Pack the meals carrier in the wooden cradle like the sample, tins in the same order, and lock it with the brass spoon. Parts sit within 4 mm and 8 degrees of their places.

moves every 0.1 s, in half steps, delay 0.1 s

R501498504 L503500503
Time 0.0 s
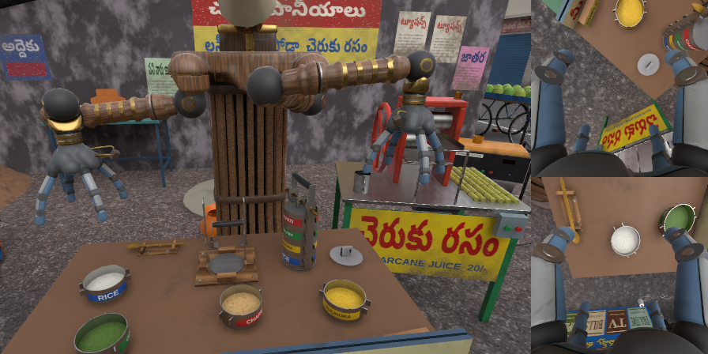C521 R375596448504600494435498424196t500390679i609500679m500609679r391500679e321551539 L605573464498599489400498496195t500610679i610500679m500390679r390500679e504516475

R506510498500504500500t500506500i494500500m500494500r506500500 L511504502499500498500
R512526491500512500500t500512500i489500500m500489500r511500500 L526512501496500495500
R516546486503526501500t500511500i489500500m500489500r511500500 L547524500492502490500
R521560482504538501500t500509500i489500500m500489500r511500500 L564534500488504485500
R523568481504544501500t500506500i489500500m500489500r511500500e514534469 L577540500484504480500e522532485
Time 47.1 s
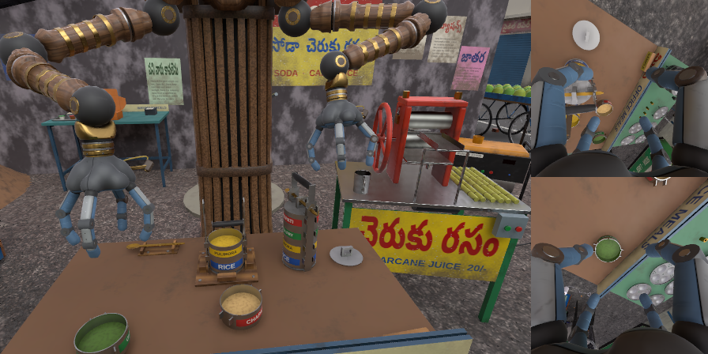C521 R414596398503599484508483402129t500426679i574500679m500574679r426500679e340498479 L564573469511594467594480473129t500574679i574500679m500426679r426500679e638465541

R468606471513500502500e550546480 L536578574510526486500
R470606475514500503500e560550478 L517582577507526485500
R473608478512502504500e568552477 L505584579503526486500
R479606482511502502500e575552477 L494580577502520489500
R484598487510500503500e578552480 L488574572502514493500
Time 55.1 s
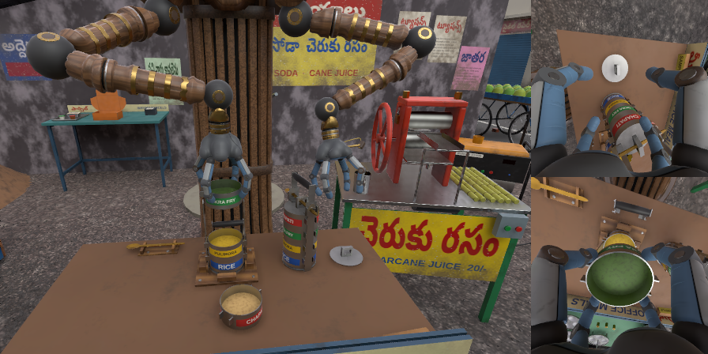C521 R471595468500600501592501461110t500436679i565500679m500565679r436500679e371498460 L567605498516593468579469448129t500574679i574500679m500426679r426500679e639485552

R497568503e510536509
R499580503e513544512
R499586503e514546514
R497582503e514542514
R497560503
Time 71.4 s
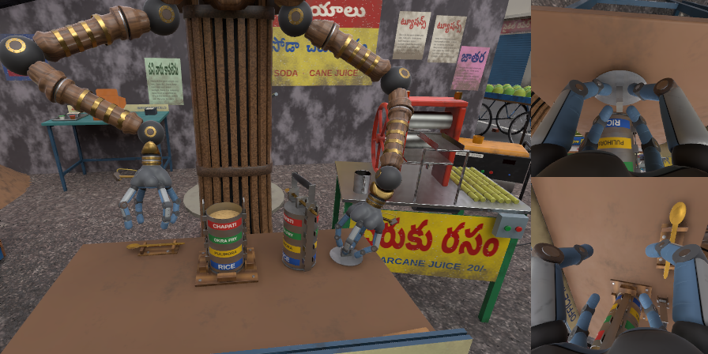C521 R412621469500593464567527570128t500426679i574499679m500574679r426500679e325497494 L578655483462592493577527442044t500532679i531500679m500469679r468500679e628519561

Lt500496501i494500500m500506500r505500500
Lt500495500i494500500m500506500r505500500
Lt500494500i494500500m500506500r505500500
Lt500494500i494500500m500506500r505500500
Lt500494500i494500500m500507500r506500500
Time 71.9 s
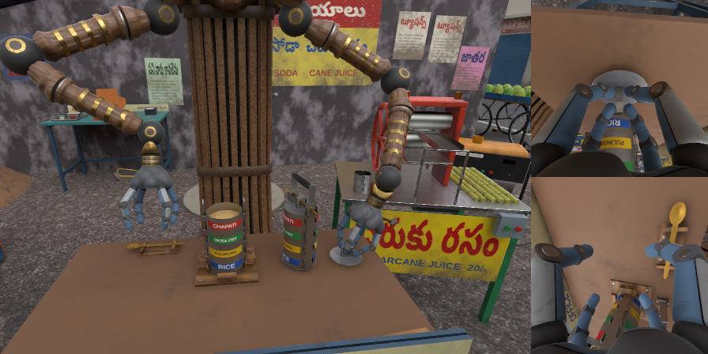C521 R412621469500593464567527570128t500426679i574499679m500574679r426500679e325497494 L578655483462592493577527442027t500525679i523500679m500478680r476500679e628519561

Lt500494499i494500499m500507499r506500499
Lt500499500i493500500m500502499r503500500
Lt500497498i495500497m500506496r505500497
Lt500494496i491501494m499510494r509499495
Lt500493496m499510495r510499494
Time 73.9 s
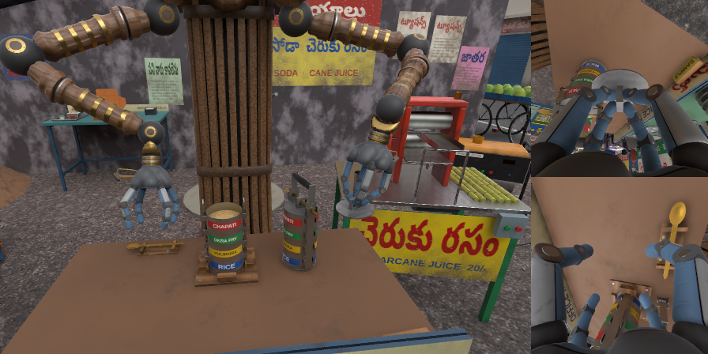C521 R412621469500593464567527570128t500426679i574499679m500574679r426500679e325497494 L573593463474595484595522480017t500520678i517499679m501483679r481501678e639487559

L452406468501470497500e499472456
L440416469499468498500e495478446
L424428472499468498500m495507497r508495496
L411440479500468500500
L400460488498468501500
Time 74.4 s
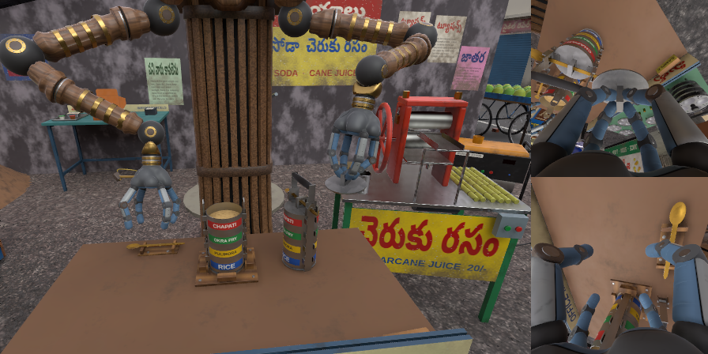C521 R412620469500593464567527570128t500426679i574499679m500574679r426500679e325497494 L556570454483596478598520509017t500520678i517499679m501483679r481501678e637483544

L395480498497470499500
L392496507497470499500m494508496
L390506513496468499500e447552408
L389514517496468501500e437558408
L392520520496468501500
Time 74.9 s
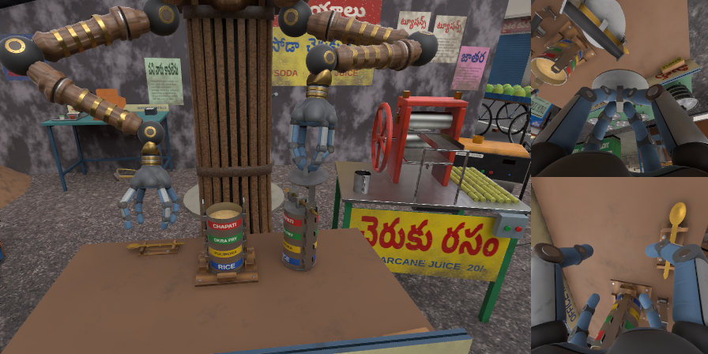C521 R412620469500593464567527570128t500426679i574499679m500574679r426500679e325497494 L527567455491595471591520537017t500520678i517499679m501483679r480501678e624495520

L396524525494468500500
L395526528494470500500e414560416
L396528529494470502500e404552418
L398528531492470503500e397564433
L399528533492470503500e389574447
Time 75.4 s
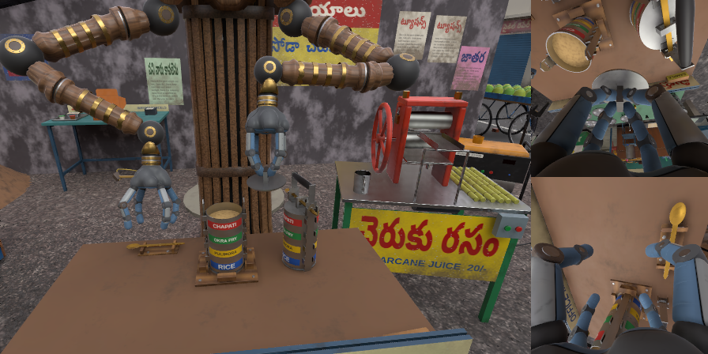C521 R412621469500593464567527570128t500426679i574499679m500574679r426500679e325497494 L498575461500594465575523562017t500520678i517499679m501483679r480501678e598513498

L403528533492472503500e387570458
L410526533494482502500e397556467
L422522531496492501500e413540476
L442516523e437526485
L465510515e462514490
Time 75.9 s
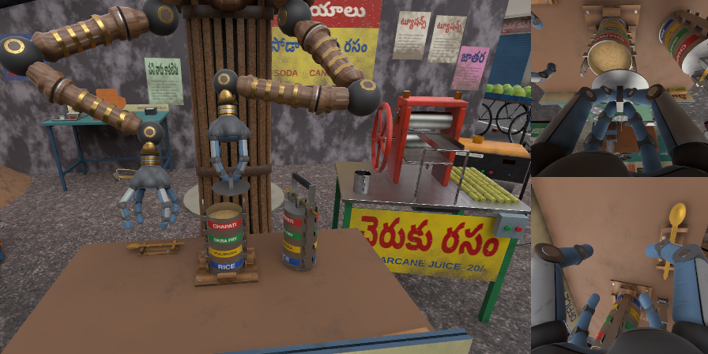C521 R412621469500593464567526570128t500426679i574499679m500574679r426500679e325497494 L473582470505592461563527573017t500520678i517499679m501483679r480501678e572528490

R503498503 L486504507e485504495
hold
hold
hold
hold
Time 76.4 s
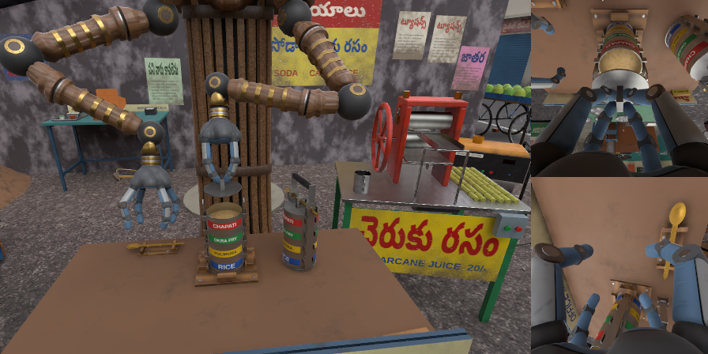C521 R412621469500593464567526570128t500426679i574499679m500574679r426500679e325497494 L470583471505592461563527573017t500520678i517499679m501483679r480501678e570528490

L503516501499502503500
L504532501498502505500
L505534502
L503530503499502503500
L501534504
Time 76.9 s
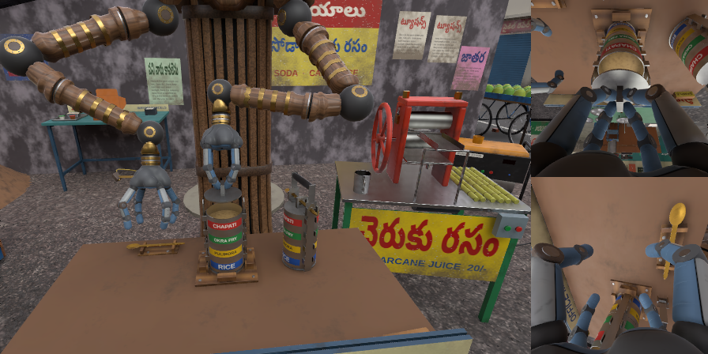C521 R412621469500593464567526570128t500426679i574499679m500574679r426500679e325497494 L470590470502592460563529572017t500520678i517499679m501483679r480501678e573530493

L501540504
L501540504e500506506
L501534504e499504503
L501526504
L503516503
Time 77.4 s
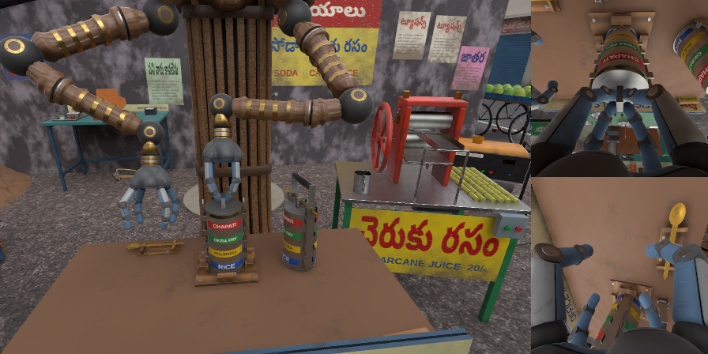C521 R412621469500593464567526570128t500426679i574499679m500574679r426500679e325497494 L470600470502592460563530571017t500520678i517499679m501483679r480501678e573533495

L503506503
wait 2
L501498502
Lt500496498i494504497m496506497r506496497
L501500502t500499499i498501499m499502499r502499499
Lt500501500i501500500m500499500r499500500
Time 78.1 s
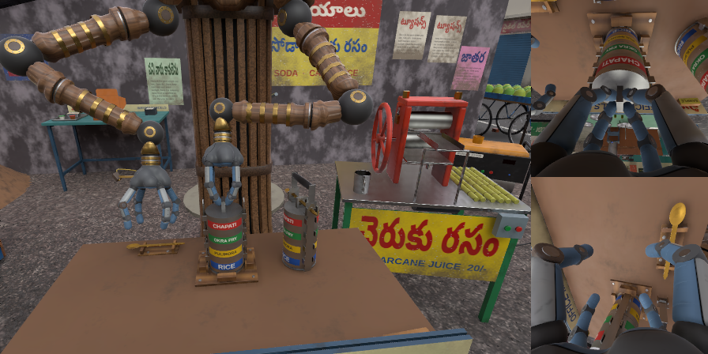C521 R412621469500593464567526570128t500426679i574499679m500574679r426500679e325497494 L470602470502592460563530571019t500521678i518499679m502482679r479502679e573533495

Lt500501500i502500500m500498500r499500500
L503498503t500502500i502501500m499498500r498499500
Lt500502500i503501500m499497500r497499500
L501494504t500506500i508501500m499492500r494499500
L502478510t500511500i514501500m499485500r489499500
L501460521r490499500
L498442537
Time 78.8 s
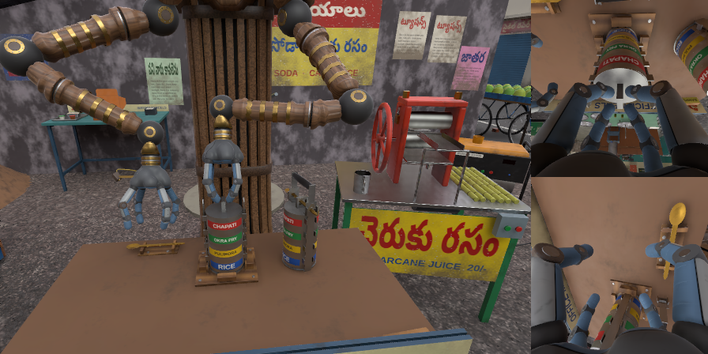C521 R412621469500593464567526570128t500426679i574499679m500574679r426500679e325497494 L470597472501592460563530571043t500532678i530500679m500470679r470500678e573533495

L496438553500498500500e484498491
L493468579501496497500e472514500
L488508602501494497500e461536514
L487544605499494498500e460548525
L490568595499494498500e466548529
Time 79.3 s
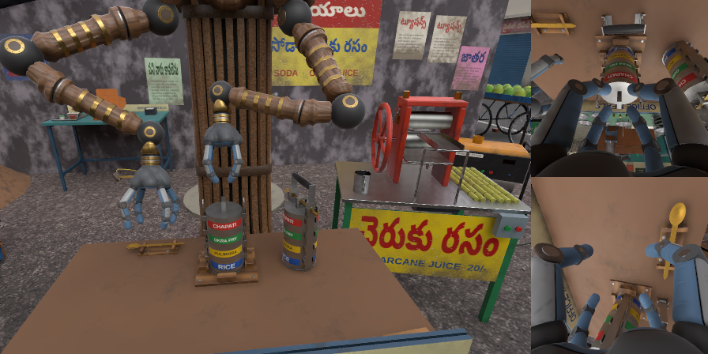C521 R412621469500593464567526570128t500426679i574499679m500574679r426500679e325497494 L468594494504592460561529574048t500534678i534500679m500466679r467500678e566539497

L491584582501494497500e471544532
L493594569501494497500e476538532
L497600550502494499500e485530529
L500598530502496499500
L502578510
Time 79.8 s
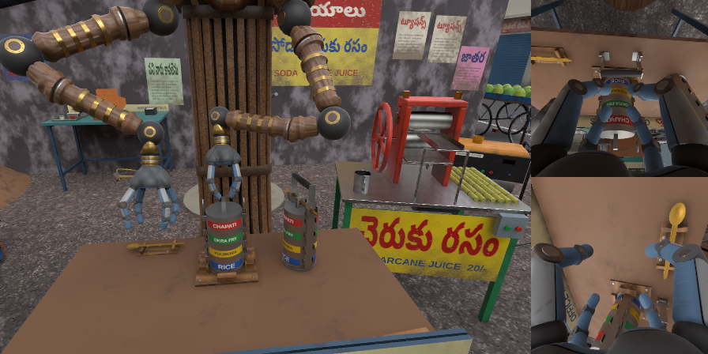C521 R412621469500593464567526570128t500426679i574499679m500574679r426500679e326497494 L466620510508592461557528577048t500534678i534500679m500466679r467500678e559549505

L504552499
L503526497
L502506499
hold
hold
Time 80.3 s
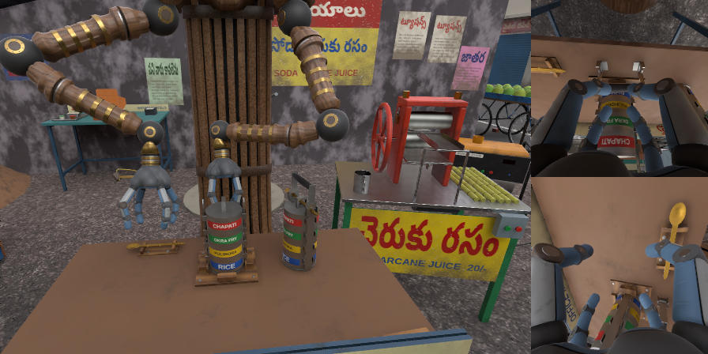C521 R412621469500593464567526570128t500426679i574499679m500574679r426500679e326497494 L467628509508592461557528577048t500534678i534500679m500466679r467500678e560550507

hold
hold
L503500503
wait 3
L506514494t500506501i506500500m500494500r494500501
L510532486t500508501i508500500m500492500r492500501
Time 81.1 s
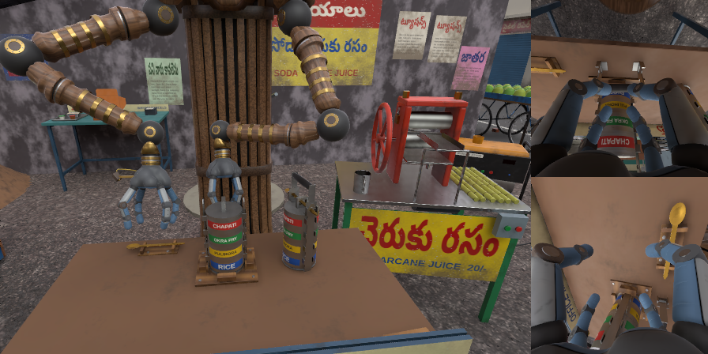C521 R412621469500593464567526570128t500426679i574499679m500574679r426500679e325497494 L467628509507592461558528577048t500534679i534500679m500466679r467500678e560550507

L508540482498502501500t500507500r493500500
L508542482
L507540485
L504532488r499500500
L502518495
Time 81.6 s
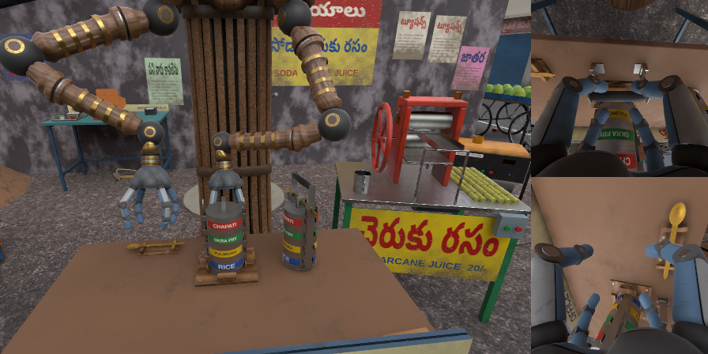C521 R412621469500593464567526570128t500426679i574499679m500574679r426500679e325497494 L469639504507592461558528576064t500542679i542500679m500458679r459500679e561550507

hold
hold
hold
Lt500495500i495500500m500506500r505500500
hold
Lt500495500i495500500m500506500r505500500
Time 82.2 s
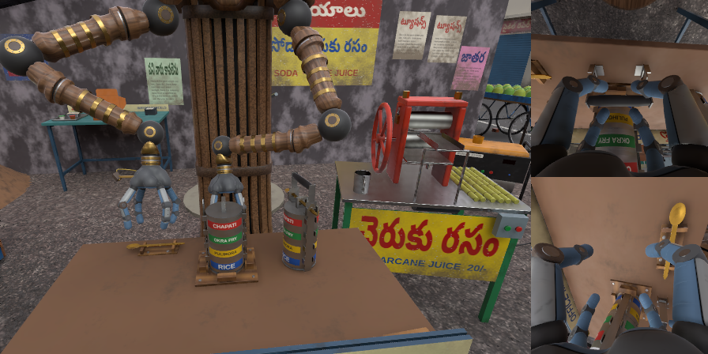C521 R412621469500593464567526570128t500426679i574499679m500574679r426500679e325497494 L469641503507592461558528576059t500539679i540500679m500460679r461500679e561550507

Lt500495500i495500500m500506500r505500500
Lt500495500i495500500m500506500r505500500
Lt500495500i495500500m500506500r505500500
Lt500495500i495500500m500506500r505500500
Lt500495500i495500500m500506499r505500500
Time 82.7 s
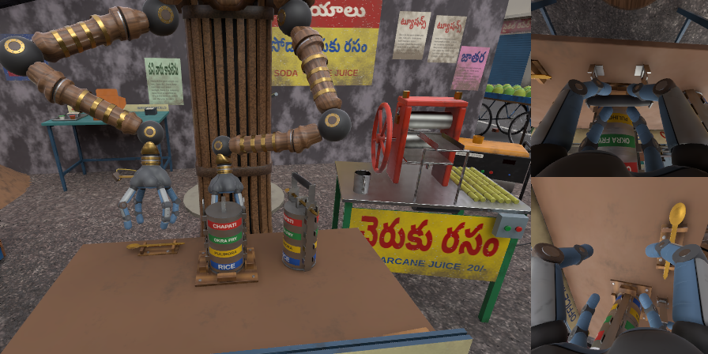C521 R412621469500593464567526570128t500426679i574499679m500574679r426500679e325497494 L469641503507592461558528576043t500532679i532500679m500469679r468500679e561550507

Lt500495500i494500500m500506499r505500500
Lt500495500i494500500m500506500r505500500
Lt500501500i497500500m500501500r505500500
Lt500498499i496500498m500504498r504500498
Lt500494497i490499495m501510495r509501495
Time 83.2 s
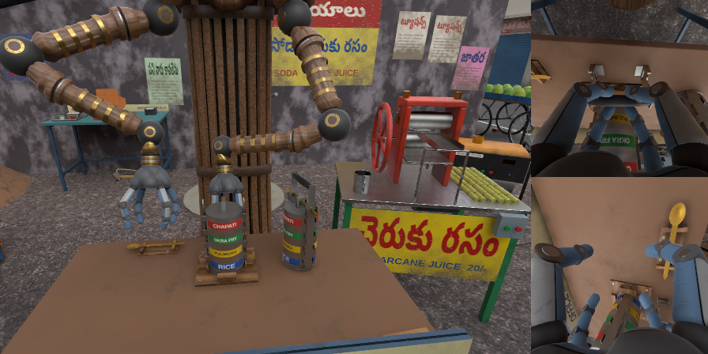C521 R412621469500593464567526570128t500426679i574499679m500574679r426500679e325497494 L469641503507592461558528576035t500528679i527501680m500474680r473499680e561550507

Lt500489495i485499492m501515492r513501492
L501490502
L501472502i487498493m502513493r511503494
L501454504i488496494m503512494r510504495e505486485
L500438506
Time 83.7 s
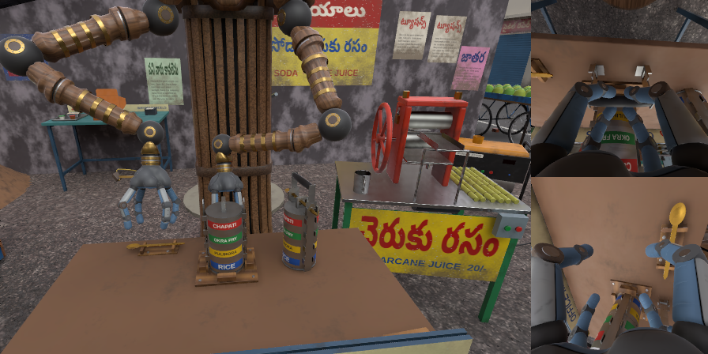C521 R412621469500593464567526570128t500426679i574499679m500574679r426500679e325497494 L468637503507592461558528576029t500525678i524502678m498477677r476498677e562549506

L498424507m504511495r510505496
L498410507
L499402503500502500500t500491495i489495494m505511494r510506495
L501400496e498482477
L500402487e494480477
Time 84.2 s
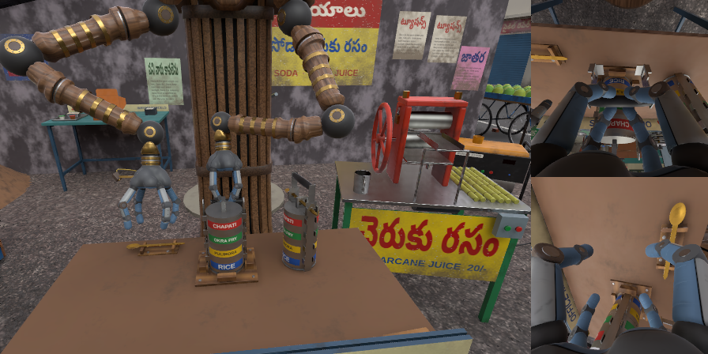C521 R412621469500593464567526570128t500426679i574499679m500574679r426500679e325497494 L468613504506592461559528576029t500525678i524502677m498477678r476498677e563545502

L498402482499502498500i489494495r510507495e492484479
L499404475e492476471
L501406468e489446440
L502410459497502499500i489493495m506511495r510508495e487408411
L503414450e492388407
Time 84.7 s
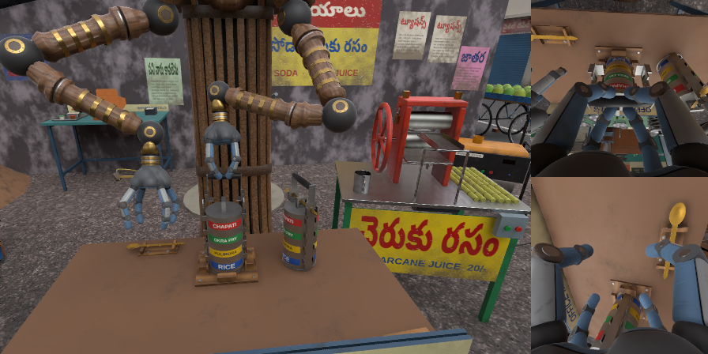C521 R412621469500593464567527570128t500426679i574499679m500574679r426500679e326497494 L467587497506592461560528575029t500525678i524502678m498477677r476498677e560532488

L502418442500502500500e505408437
L504426435m507512494r510509495e517436466
L511442430e528436473
L516464428498502501500e533410467
L515486437e526402467
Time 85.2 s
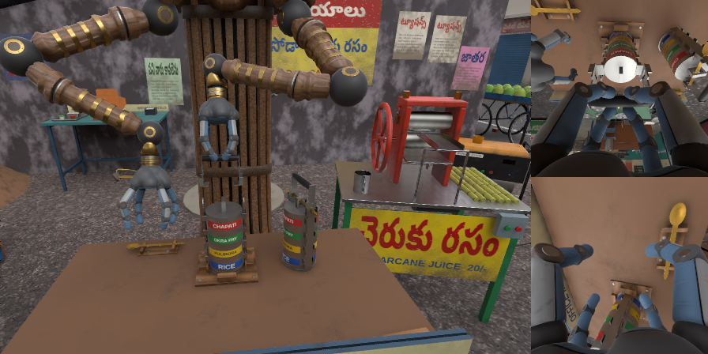C521 R412621469500593464567527570128t500426679i574499679m500574679r426500679e325497494 L468568478505592461561528574029t500525678i524501678m498477678r476499677e565509476

L513506455e521434482
L510512475500500500500i488492494m508512494
L506506494
hold
hold
